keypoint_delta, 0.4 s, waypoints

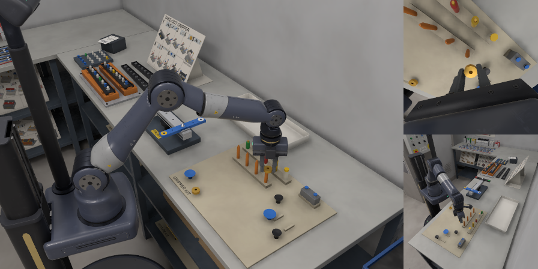R 200 861 972, 1 100 0, 100 -1 -9, 29. Camera 972, -2 59 81, 100 3 0

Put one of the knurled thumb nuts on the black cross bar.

R444451562527500495470501507
